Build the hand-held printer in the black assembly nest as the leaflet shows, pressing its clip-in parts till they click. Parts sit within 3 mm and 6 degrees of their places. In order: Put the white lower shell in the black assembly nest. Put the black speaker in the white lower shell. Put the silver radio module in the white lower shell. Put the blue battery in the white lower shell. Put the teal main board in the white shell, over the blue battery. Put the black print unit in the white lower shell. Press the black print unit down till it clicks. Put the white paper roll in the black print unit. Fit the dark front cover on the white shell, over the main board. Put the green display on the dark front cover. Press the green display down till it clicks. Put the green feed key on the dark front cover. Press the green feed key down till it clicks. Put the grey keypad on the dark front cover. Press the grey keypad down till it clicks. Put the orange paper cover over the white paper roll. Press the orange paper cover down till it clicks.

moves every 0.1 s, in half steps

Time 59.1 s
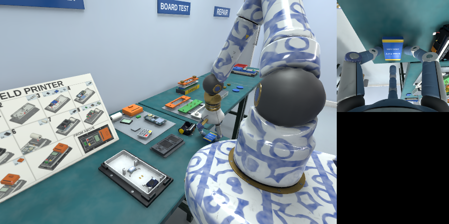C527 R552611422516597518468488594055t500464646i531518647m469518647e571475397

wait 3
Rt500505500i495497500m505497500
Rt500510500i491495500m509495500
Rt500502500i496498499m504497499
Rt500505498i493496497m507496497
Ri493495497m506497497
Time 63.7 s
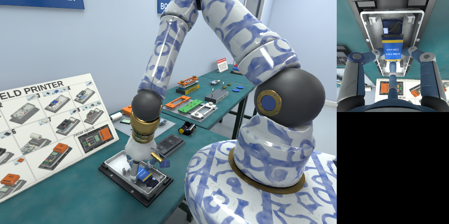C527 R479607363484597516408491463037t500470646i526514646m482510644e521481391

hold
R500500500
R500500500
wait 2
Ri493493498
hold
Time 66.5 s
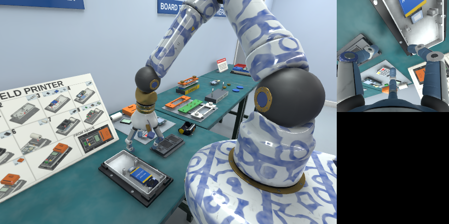C527 R480600392489599511404486525073t500456646i539522646m462522646e539476396

R504494630487580503500e545528533
R503494629487578501500e533532532
R503494627487578501500e523536529
R504494630489580501500
R504494630492580500500
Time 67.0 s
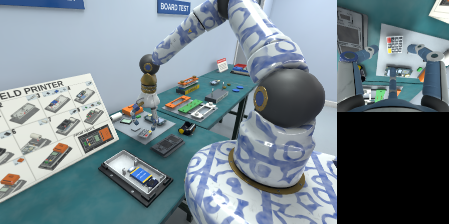C527 R481599427494600504447493585073t500456646i539522646m462522646e548486405

R503494627492578498500
R501494627493578496500
R502494615495570497500
R502496594497558497500
R500496560501538498500
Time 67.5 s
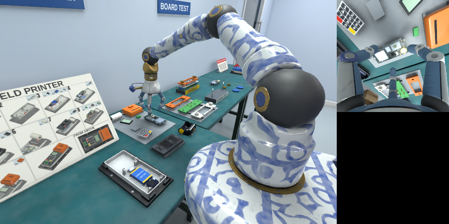C527 R482598456499600499508501600073t500456646i539522646m462522646e543499412

R499498533502520499500
R499498512502508499500
hold
hold
hold
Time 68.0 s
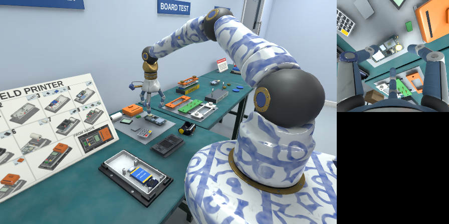C527 R482598458500600500513500599073t500456646i539522646m462522646e541502412

hold
R499508498
R499516498
R497530495500498500500
R495538495
R497536495
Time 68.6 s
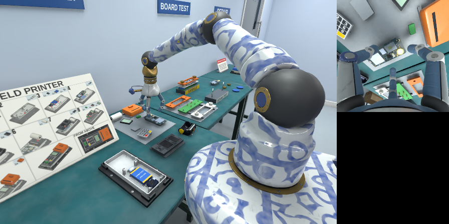C527 R481603457500600500512500599073t500456646i539522646m462522646e540505413

R499528498
R500524500
R500524500
R500518500
R500510500
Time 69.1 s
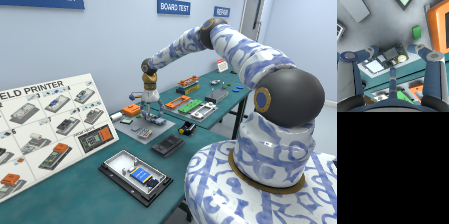C527 R481610457500600500512500599073t500456646i539522646m462522646e539508414

hold
hold
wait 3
Rt500505500i495498500m504498500
Ri491495500
Ri495497500m504498500
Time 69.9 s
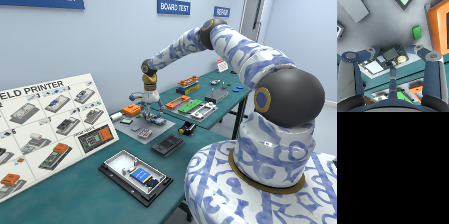C527 R481611457500600500512500599066t500459646i535520646m464521646e539509414

Rt500504500i496498500m504498500
Rt500504500i497498500m504498500
Rt500499500i500500501m500499500
Rt500501500i499499500m501498500
Rt500501500
Rt500502500m502499500
Ri498499500
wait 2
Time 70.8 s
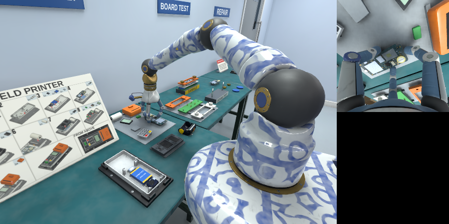C527 R481611457500600500512500599061t500461647i532518647m466520647e539509414

R500490500
R501480498
R499464487
R500456471
R498464439
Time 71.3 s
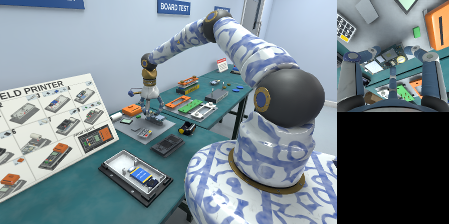C527 R481603453500600501513499599061t500461647i532518647m466520647e541503412

R495480410m502498499e507436475
R495492389e498436470
R493496378e494440467
R494496374e489444464
R494496374498500501500i499500500e483448462
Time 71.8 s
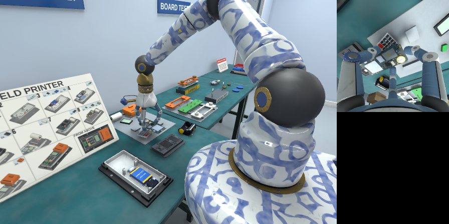C527 R480601422500600501512499599060t500461647i532518647m466520646e540486404

R493498372
R493498372
R493498372
R495496372
R494496374
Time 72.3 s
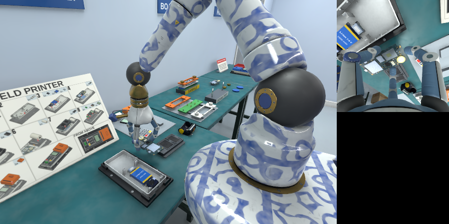C527 R479600388499600501513499599061t500461647i532519647m466520646e532474392

R494498376
R495508389499500502500
R494516407
R497516441
R498512468498500499500i500499499
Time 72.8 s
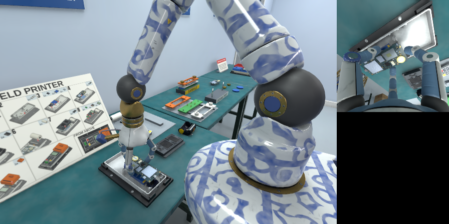C527 R477602366498600502513499599061t500461647i532519647m466520646e520470380

hold
hold
R500500500
hold
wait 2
R500502500497500497500
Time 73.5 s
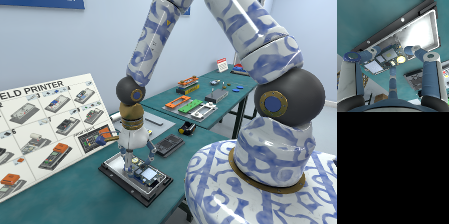C527 R477603364499600501513499599061t500461647i532518646m466520646e519471379

R500506500495502495500
R502508501
R500506500
R500508500
R500510500
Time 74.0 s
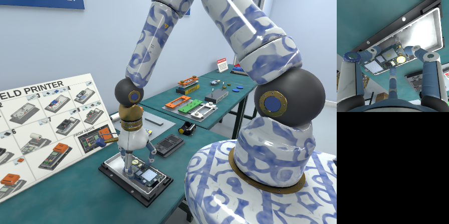C527 R478605364501600499514501599061t500461647i532518646m466520646e518473382

R500508500
hold
hold
R500500500
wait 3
Rt500501500i499500500m501499500
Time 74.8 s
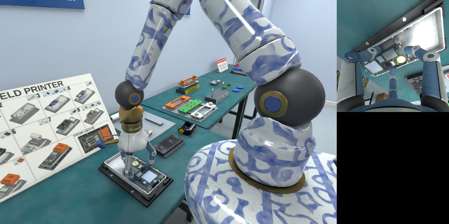C527 R478606364501600499514501599061t500461647i533518646m466520646e517474382

Rt500501500i499500500m500500501
Rt500499500i501501500m499501500
Rt500498500i502501500m499501500
Rt500497500i503501500m498501499
hold
Rt500497500m499500500
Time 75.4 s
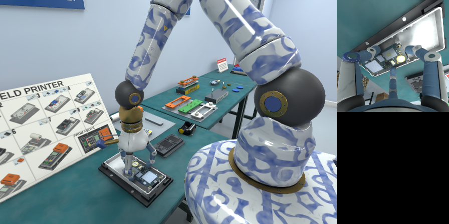C527 R478606364501600499514501599066t500460646i535519646m464521646e517474382

Rt500497500
hold
Rt500496500
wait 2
R500490500t500496501
R502478501t500493501i502502500m498501500
R511470513501498502500t500491500i508505500m493504500
R522470533503498505500t500489499i513508500m488507500
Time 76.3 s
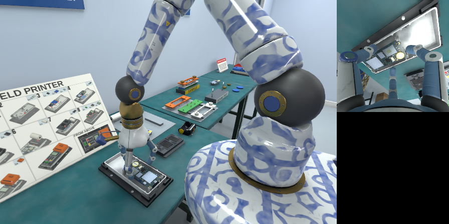C527 R478603365501600499513501599071t500454647i536520646m463521646e521471381

R541478563506496510500
R557488588508494515500t500496500
R571492604512494518500e567466491
R578492612513494520500e564470486
R579492613513494520500e555476488
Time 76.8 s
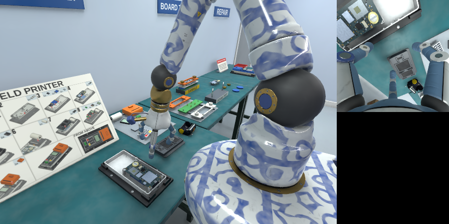C527 R493599389486599507509494599095t500444646i548528646m452528646e538463381

R579492606512494518500e524480480
R571492590512494516500e491484473
R561490581513494514500e493494486
R560490578513496512500e516502509
R572492588513496514500e536508526
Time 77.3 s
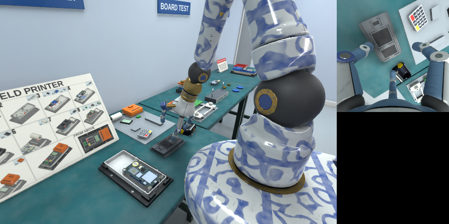C527 R511597413470594515505485599095t500444646i548528646m452528646e542460379

R580492594514494516500
R578494587512494516500
R566494572511496513500
R543496547508498508500
R522498525
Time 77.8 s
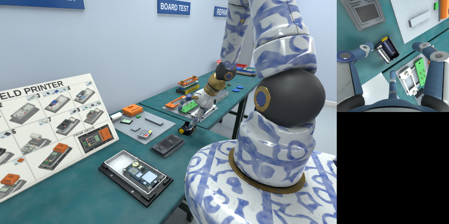C527 R528595433458588522503477597095t500444646i548528646m452528646e553465387

R508498510502500501500
hold
hold
hold
hold
R496506499
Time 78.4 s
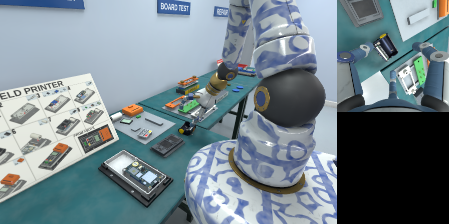C527 R529595434457587523503476597095t500444646i548528646m452528646e553465387

R492514500
R485526502500502500500
R481534503
R482530504
R487524503
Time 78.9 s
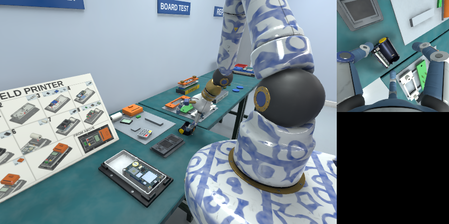C527 R526602434458588523503476597095t500444646i548528646m452528646e551470393

R489520503
R488520505
R493514504
R497508503
hold
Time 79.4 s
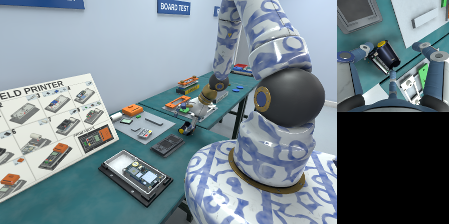C527 R523606435457588523503476597095t500444646i548528646m452528646e549473396

hold
hold
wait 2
Rt500506500i494497500m505497500
Rt500512500i489494500m510494500
Rt500512500i489494500m511494500
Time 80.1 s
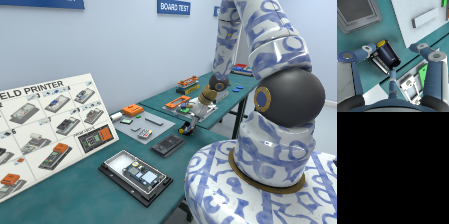C527 R523606436458587523503476597081t500451647i541524646m457525647e549473396

Rt500501500i498499500m502499500
Rt500503499i497498500m505495499
Rt500507499i493496499m510491499
Rt500509499i490494499m511491499
Rt500513498i489494498m514489497
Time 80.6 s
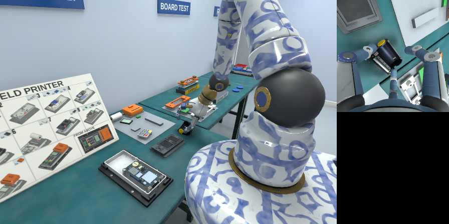C527 R523606436457587523503476597071t500452646i531518645m461526647e549473396

Rt500514498m512488497
Rt500514498m511486497
hold
R500494500
R500484500t500511498m510484497e511488490
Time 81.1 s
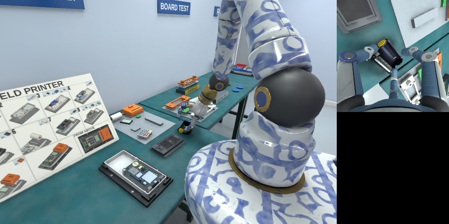C527 R523606436458587523503476597065t500454646i526515644m462527646e549473396

R493470494
R481456485500502500500
R456458470500504500500
R428474452500506500500
R408488436498508499500m510484497
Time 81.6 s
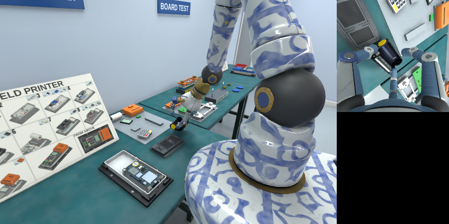C527 R512597428459588525507476597065t500454646i526515644m461525646e546465387

R397494422498508501500
R396494418499508502500
R397494414499508502500
R400494409498510501500t500513498i498498500m512485497e410494418
R405496406498510501500e409498399
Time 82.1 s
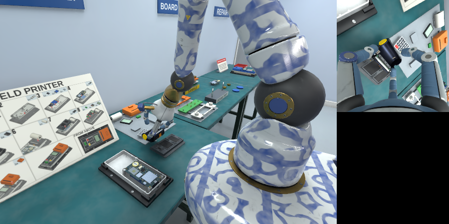C527 R486596406460588527515477596064t500455646i525514644m461523646e524462370

R406496402498508501500e414502380
R405494398498508499500e426506368
R413500400500508500500e439514372
R423510409499506502500e447524382
R444516431499504502500e461528407
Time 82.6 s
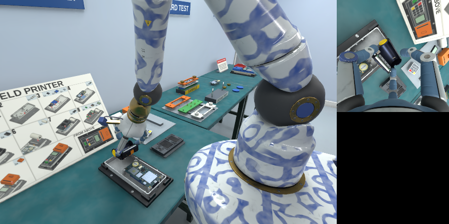C527 R464596382462588530523478595063t500455646i524513644m461523646e505465338

R466512458i501501500m511486497e476522442
R486508482500500500500t500512498m510486497e486512474
R495504495e494504492
R499502498500500500500m511485497
Rt500513498i499500500m512485497
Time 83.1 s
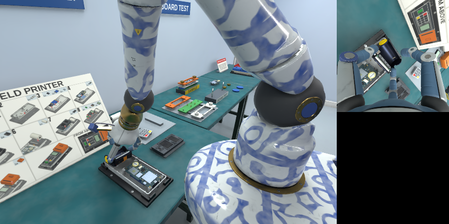C527 R461598378463588530523477595063t500455646i525514644m461523646e501468330

hold
hold
R504502499504496501500
R507502498509494505500
R505502495511494507500t500511498i501500500m511486497
R505502495507496504500t500510499i502501501m510486498
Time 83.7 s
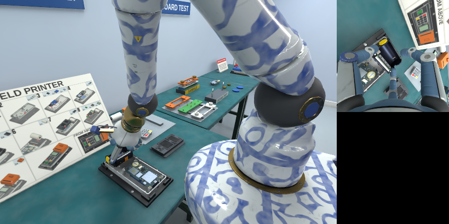C527 R462598377459585533521473594063t500456646i524514644m461524647e499471324

R502506499504498501500m510487498e487520470
R502512501e483522477
R501514498t500511498i500500499m512486497e484522483
R500514500e487520486
R500510500e490516489
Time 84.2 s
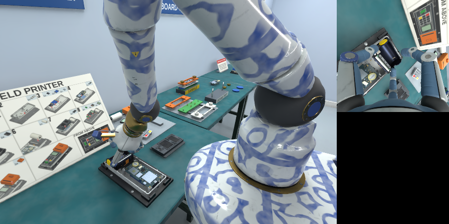C527 R462601377458584534520472594064t500456647i525515644m460524647e496476318

R500506500e494512490
Rt500512498i499499500
Rm513485496
hold
Rm511485497
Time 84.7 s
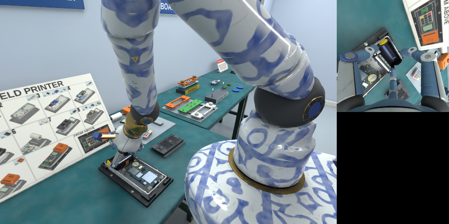C527 R462602377458584534520472594063t500455647i525515644m461524647e495477317

Rt500511498i501501500
Rm510486497
Ri502501501
hold
Rt500508499i500500501m509491498
Rt500503500i499500500m503496500
Rt500499500m499500500
Rt500499500i501501499
Rt500498500i502501500m498500500
Rt500498500i503501500m498500500
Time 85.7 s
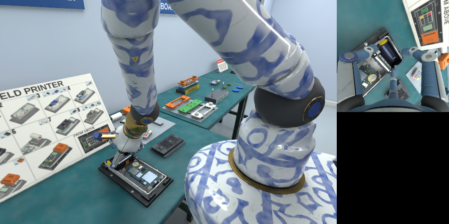C527 R462602377458584534520472594068t500453647i527516644m459526647e495477317

Rt500494500i507504501m495502500
Rt500490500i516509502m491503500
Rt500493500i516509502
Rt500499500m497501500
Rt500503500m502499500
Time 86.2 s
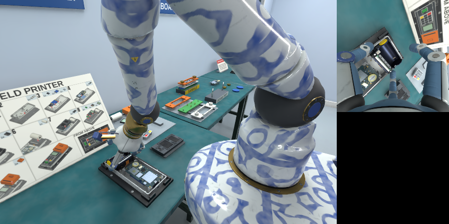C527 R462602377458584534520472594091t500446647i544525647m452528647e495478317

Ri503502500m503498500
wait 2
R500492500
R500482500e512488495
R498476499e518482495
R495476497497500497500e521476506
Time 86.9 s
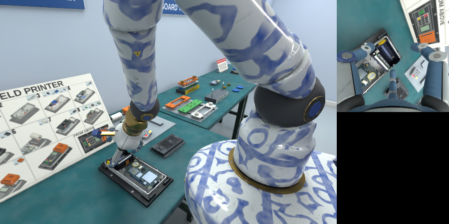C527 R462599377458584534520472594089t500447647i546526647m454527647e497475316

R479488492490500489500e519468536
R459498489484500481500e517464581
R452502487483498479500
R453500489482498481500
R462498494485500486500
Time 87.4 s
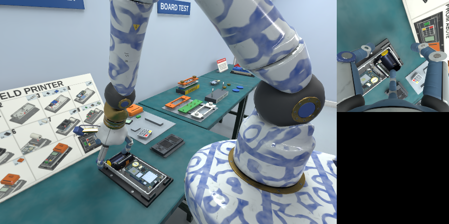C527 R453599374472593523516481597089t500447647i546526647m454526647e502468338

R473502499489500493500
R488516497
R497532497
R501536498
R500528500
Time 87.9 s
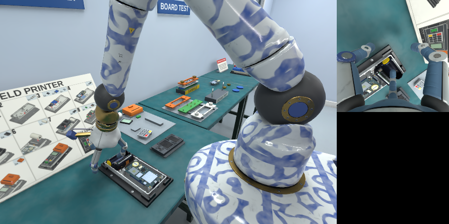C527 R450604373475595519516485598089t500447647i546526647m454526647e500471347

R501518498
R500510500500500500500
R500510500
R500516500
R498522499
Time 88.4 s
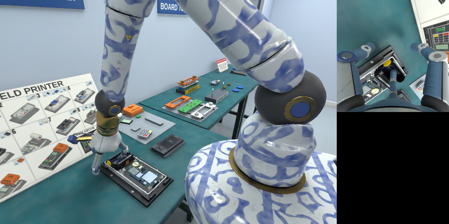C527 R450607373476595519516484597088t500447647i546526647m457528645e497473346

R496526499
R496526501m496497502
R495524503m495497503
R493524502m494497504
hold
